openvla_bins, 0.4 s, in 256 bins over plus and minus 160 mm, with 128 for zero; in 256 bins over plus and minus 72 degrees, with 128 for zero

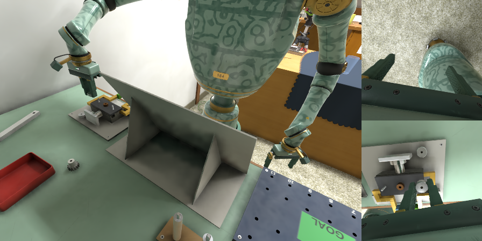R -353 -109 738, -4 79 61, -89 -30 33, 24. L 460 212 888, -5 79 61, -100 0 -8, 110. Base. Camera 1277, 4 -79 -61

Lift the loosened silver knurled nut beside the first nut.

91 134 119 125 190 176 1 128 128 128 128 128 128 255 128 128 128
